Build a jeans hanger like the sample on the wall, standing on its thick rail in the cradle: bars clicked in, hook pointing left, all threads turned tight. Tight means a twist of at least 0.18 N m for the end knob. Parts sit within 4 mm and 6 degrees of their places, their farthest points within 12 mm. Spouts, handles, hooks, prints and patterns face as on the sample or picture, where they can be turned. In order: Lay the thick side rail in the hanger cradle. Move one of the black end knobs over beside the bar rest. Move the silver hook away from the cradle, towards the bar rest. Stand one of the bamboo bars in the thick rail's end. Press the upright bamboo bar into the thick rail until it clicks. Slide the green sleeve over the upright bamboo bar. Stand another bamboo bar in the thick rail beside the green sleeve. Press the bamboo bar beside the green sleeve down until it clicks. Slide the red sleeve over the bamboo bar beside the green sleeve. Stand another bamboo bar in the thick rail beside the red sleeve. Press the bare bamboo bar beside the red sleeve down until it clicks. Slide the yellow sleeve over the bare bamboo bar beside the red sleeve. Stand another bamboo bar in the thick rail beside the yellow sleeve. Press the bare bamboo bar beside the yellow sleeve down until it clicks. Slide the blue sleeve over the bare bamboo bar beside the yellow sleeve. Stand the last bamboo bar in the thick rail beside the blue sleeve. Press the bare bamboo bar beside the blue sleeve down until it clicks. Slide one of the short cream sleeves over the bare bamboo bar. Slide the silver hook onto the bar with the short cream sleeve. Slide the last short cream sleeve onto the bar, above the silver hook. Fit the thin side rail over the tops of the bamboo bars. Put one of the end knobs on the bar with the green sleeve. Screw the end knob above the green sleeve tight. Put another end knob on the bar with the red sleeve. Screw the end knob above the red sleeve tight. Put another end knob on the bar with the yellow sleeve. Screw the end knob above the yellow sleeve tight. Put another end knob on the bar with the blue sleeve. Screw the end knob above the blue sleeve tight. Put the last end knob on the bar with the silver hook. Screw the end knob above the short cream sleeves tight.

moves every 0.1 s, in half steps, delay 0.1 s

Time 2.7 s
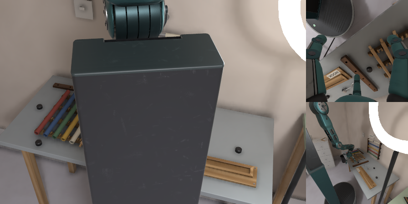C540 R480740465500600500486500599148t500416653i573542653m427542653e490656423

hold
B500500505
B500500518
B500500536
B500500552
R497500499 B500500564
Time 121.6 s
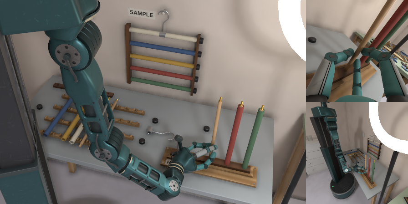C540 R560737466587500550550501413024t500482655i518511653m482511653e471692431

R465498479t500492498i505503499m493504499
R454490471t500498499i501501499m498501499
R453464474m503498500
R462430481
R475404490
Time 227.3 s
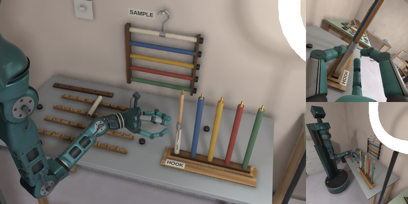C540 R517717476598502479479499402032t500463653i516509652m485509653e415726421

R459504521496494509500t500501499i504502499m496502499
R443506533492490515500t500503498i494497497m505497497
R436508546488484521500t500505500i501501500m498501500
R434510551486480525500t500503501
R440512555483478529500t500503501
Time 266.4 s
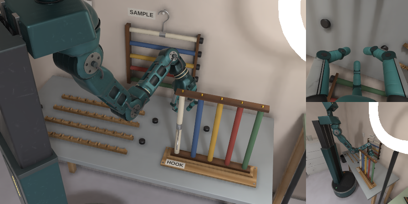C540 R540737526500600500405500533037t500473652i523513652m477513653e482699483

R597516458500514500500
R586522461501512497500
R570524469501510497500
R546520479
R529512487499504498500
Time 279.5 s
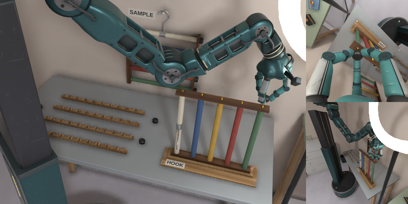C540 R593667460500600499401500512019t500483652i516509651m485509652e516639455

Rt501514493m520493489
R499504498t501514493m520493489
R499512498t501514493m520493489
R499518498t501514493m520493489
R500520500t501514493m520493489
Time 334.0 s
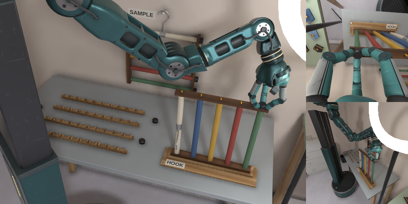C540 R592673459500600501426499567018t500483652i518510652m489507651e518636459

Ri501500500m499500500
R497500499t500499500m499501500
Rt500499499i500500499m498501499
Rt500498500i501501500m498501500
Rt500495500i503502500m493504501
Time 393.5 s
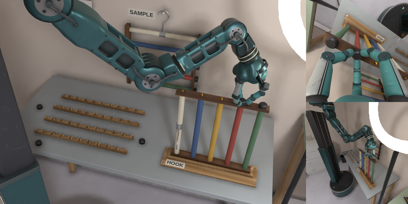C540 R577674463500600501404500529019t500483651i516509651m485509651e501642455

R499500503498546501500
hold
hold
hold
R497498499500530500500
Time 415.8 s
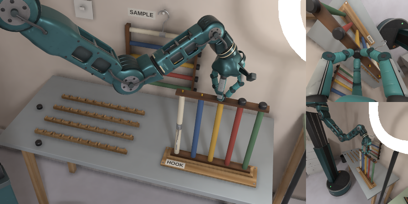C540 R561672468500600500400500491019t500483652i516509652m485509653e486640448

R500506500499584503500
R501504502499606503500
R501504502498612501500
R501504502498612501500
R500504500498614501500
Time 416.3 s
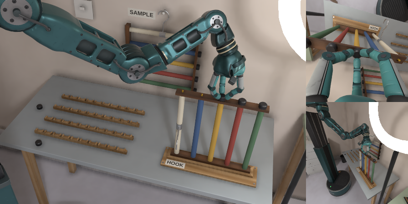C540 R561672468500600501428499570017t500483652i515508651m486508652e491632455

R502504499498614501500m505497497
R500504500498606501500
R499504498498568501500
R499504498498528501500
hold
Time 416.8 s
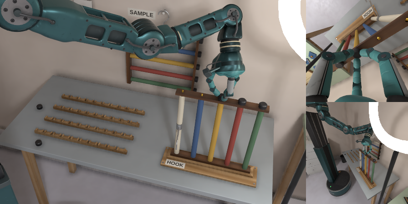C540 R561672468500600501489499599017t500483651i515508651m486508651e499618459

R500504500498502501500
hold
hold
R500492500t500503499i497498499m504498499
R500484500500494500500t500501500i499499500m501499500
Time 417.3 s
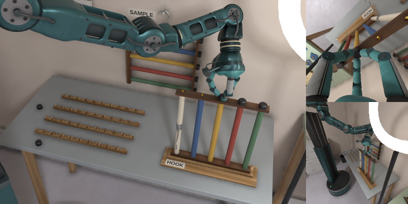C540 R561672468500600500490500600017t500483652i515508651m486508651e499617459

R501486502502456499500t500499500i501501500m499501500
R500494500502416499500t500495501i504502501m495503501
R497498499500394500500i504503501m495503501
R497498499500390500500t500497501m496502501
R499500498500388500500i502501501
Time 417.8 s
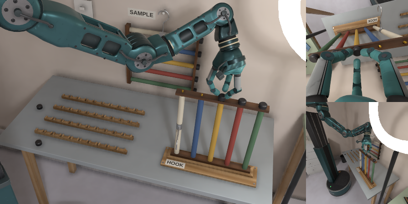C540 R561669468500600501438499578022t500480652i517510652m483510652e493628457

R501502497499388498500t500499500
R501504497499390498500t500499500i501501500
R500508500500396500500
R500506500502434499500
R500502500502472499500
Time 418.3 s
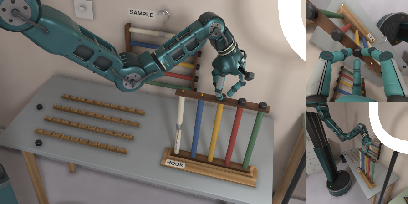C540 R562670468500600500400500493026t500479652i518511652m482510652e487640448

hold
hold
R499508498t500503500i499499500m502499500
R499512498t500505500i497498500m504498500
R497510499500502500500t500505500
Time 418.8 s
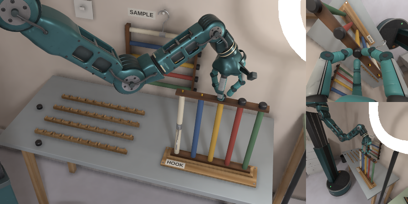C540 R561672468500600500400500490022t500481652i517510652m484509652e486640447

R498504501500510500500t500505500i497498500m500500501
R498504501498544501500t500503498i496498498m504498498
R498504501499582503500t500505497i494496497m508496496
R499504503499606503500
R499504503498612501500m506497497
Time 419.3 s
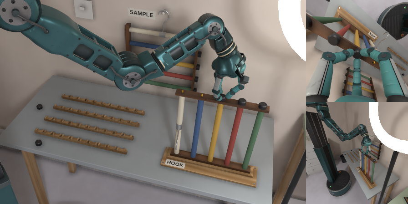C540 R561672468499600501407499537018t500483652i516509652m485508652e488637452

R499504503498612501500
R498504501498612501500
R500504500498614501500
R500502500498606501500
R497502499498570501500
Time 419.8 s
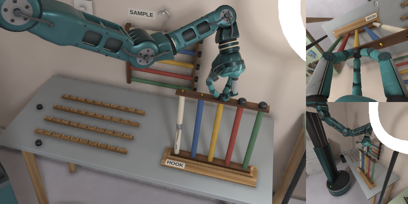C540 R562672468500600501478499598018t500483652i516509652m486508652e497621459

R497502499498530501500
hold
hold
R498492501t500503498i496498498m504498498
R500484500500492500500t500501500i499499500m501499500
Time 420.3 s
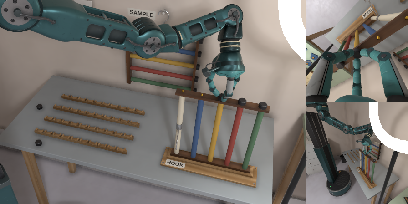C540 R561671468500600500491500600016t500484651i514508651m486508651e499618459

R501484502500456500500t500499500i502501500m499500500
R500494500500416500500t500495501i505503501m495503501
R498498501500394500500t500495501i504502501m495503501
R497500499500388500500
R499500498500388500500
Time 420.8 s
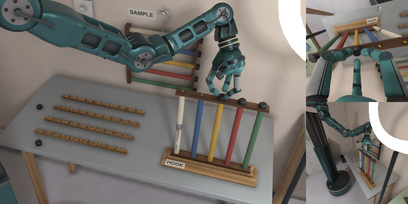C540 R561669468499600501430499572024t500480652i517510652m483510652e491631456

R501502497500388500500t500499500
R501504497501390497500i501501500
R499506498501396497500
R499504498499434498500
R502500499500474500500
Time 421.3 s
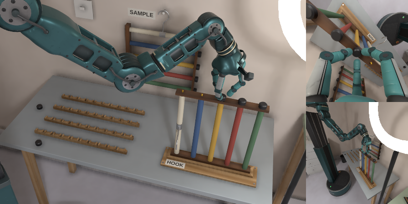C540 R561670468500600500400500496026t500479652i518511652m482510652e487640449

hold
hold
R498508501500500500500t500502500i498499500m501499500
R498514501t500504500i497498500m503498500
R499512498t500504500
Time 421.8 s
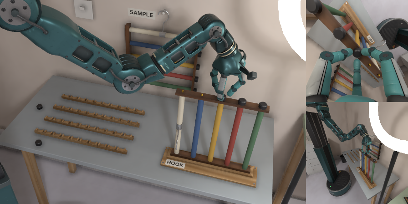C540 R561671468500600500400500491024t500480652i518510652m482510652e487640448

R500504500500508500500t500504500i496498500m503498500
R500502500501544502500t500502499i497498499m503498499
R499502503501584502500t500504498i494496497m507496497
R501504502498606501500
R501502502498612501500t500505498
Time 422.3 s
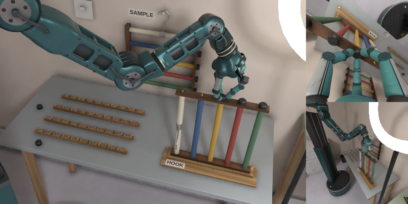C540 R561672468500600501407499538019t500482652i515509652m485509652e488637452

R500502500498612501500m505497497
R500502500498612501500
R500502500498612501500
R500502500498604501500
R500502500498566501500
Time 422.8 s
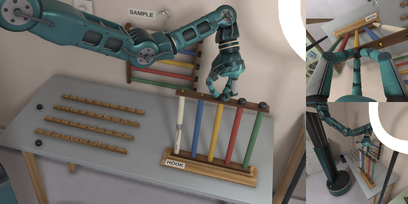C540 R561672468500600500479499598018t500483652i515509652m485509651e498621459

R500502500500526500500
R500502500500506500500
hold
hold
R501492502t500503498i496498498m503498498
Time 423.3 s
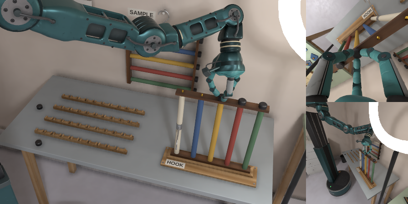C540 R561672468500600500491500600018t500483652i515509652m485509651e500617459

R501482502500492500500t500501500i499499500m501499500
R501484502502454499500t500499500i501501500m499501500
R500494500502416499500t500495501i505503501m496502501
R497500499500394500500t500495501m496502501
R497498499499388498500i503502501m497502501
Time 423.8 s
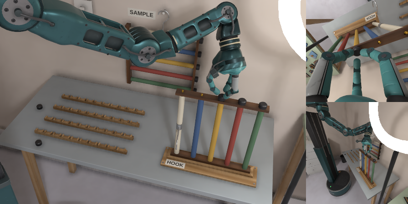C540 R562670468499600501454499589021t500481652i516509651m484509651e496624458

R499500498499388498500
R501502497500390500500
R501504497500390500500
R499508498502396499500
R501506497502432499500
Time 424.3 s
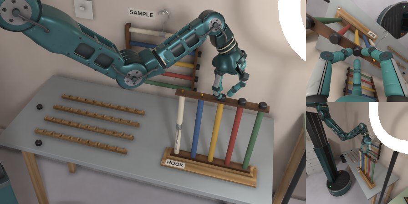C540 R561670468500600500401500512025t500479652i518511652m482510652e488638451

R502502499502472499500
hold
hold
hold
hold
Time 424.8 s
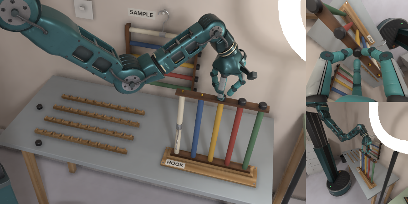C540 R562670468500600501400500491025t500479652i518511652m482510652e487640448

R497506499t500505500i496498500m503498500
R497512499
R498510501t500505500i496498500m503498500
R500504500498508501500t500499500i500500501m503498500
R498504501498544501500t500505498i494497497m505497498
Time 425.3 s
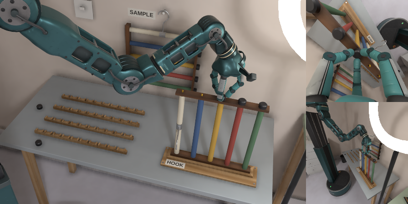C540 R561672468500600500400500492019t500483653i516509653m485509652e486640448

R499506503499584503500t500506497i493496496m506497497
R499504503500606500500
R499504503500612500500
R499504503498614501500
R501504502498612501500
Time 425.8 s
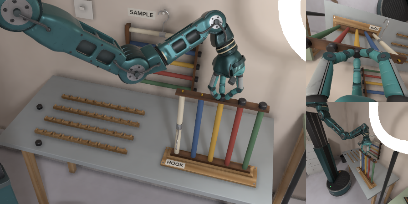C540 R561672468500600501429499570017t500484652i514508652m486508652e491633455

R500504500498612501500
R500504500498606501500
R499502498498570501500
hold
R500502500501506502500
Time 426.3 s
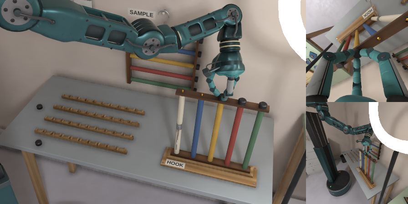C540 R561672468500600500490500599017t500484652i515508652m486508652e499618459

hold
hold
R498492501t500503499i496497498m504498498
R498484501500492500500t500501499i499499499m501499499
R501486502500456500500t500499500i502501500m499501500
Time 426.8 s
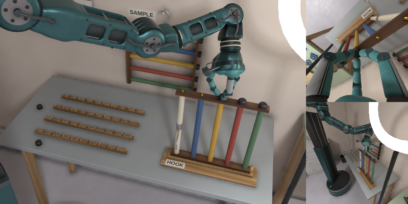C540 R561671468500600501490499600013t500485651i512507651m487507651e499617459

R500494500500416500500t500494501i506503501m495503501
R497498499500394500500t500494501i505503501m495503501
R497500499499390498500i504502501m496502501
R499500498499390498500i502501501
R501502497500388500500
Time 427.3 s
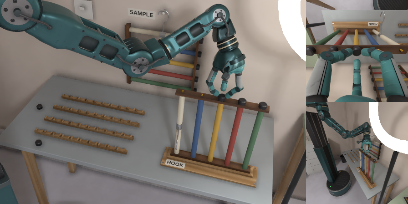C540 R561670468500600500423500564025t500479652i518510652m482510652e491631456

R501504497500388500500
R502506499502396499500
R502506499502432499500
hold
R498502501500496500500
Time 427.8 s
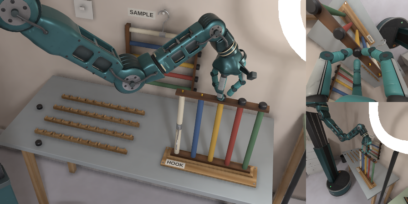C540 R562670468500600500400500491026t500479652i519511652m482510652e487640448

hold
Rt500502500i498499500m502499500
R499506498t500504500i496498500m504498500
R499512498t500504500
R499510498t500504500i496498500m504498500
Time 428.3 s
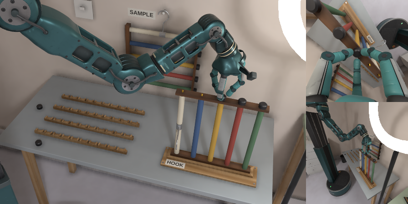C540 R561672468500600500400500491019t500482652i516509652m485509652e486640448

R500504500500508500500t500499500i499500500m499500500
R500504500500544500500t500504498i493496497m506496497
R498506501499584503500
R499504503499606503500t500505498
R501504502498612501500i495497497
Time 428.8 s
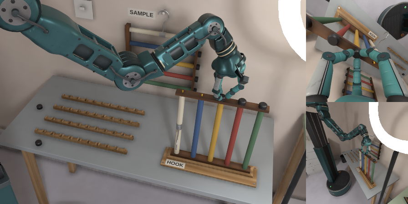C540 R561672468499600501407499537017t500483652i514508652m486508652e488637452

R501504502498612501500
R500504500498614501500
R500504500498614501500
R500504500498606501500
R499502498497570499500
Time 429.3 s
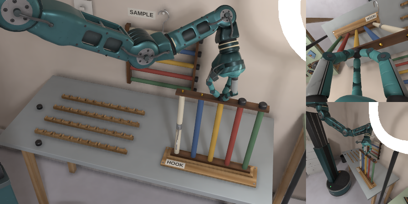C540 R561672468500600501470499595017t500484652i514508652m486508652e495625458

R499502498
R500502500498506501500
hold
hold
R500492500t500503499i496498498m504497498
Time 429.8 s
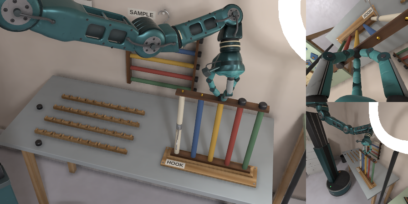C540 R561672468500600500490500600017t500484652i514508652m486508652e499617459

R500484500500494500500t500501500i499499500m501499500
R501486502502458499500t500499500i501501500m499501500
R498494501502416499500t500494501i505503501m494503501
R497500499500392500500i505503501
R497500499500388500500t500496501m496502501
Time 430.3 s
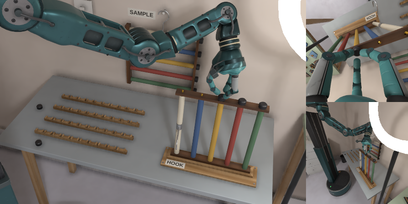C540 R561670468500600501454499589020t500481652i515509651m484509652e495625458

R499500498500390500500i502501501
R501500497500390500500
R501504497499390498500
R499508498499396498500
R499506498502432499500
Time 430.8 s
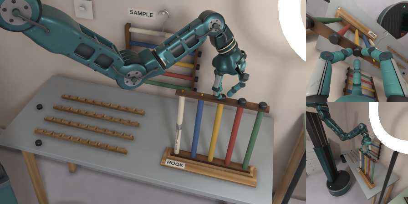C540 R561670468500600500401500511026t500479653i518511652m482510652e487638451

R502500499502472499500
hold
hold
hold
hold
